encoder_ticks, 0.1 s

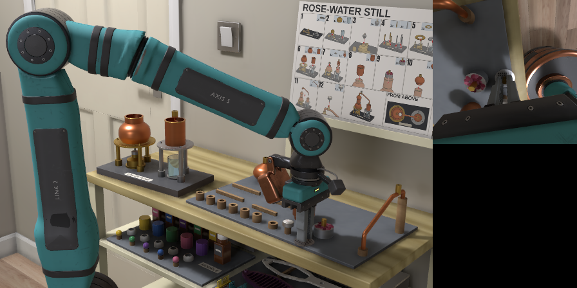R joints 37 -9 123 0 65 -139, 438 -289 27, 0 0 -100, -98 -20 0, 9. Camera -443 -1133 598, 58 76 -29, 80 -61 0
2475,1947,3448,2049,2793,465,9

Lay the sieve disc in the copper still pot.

2475,1944,3443,2050,2800,465,0
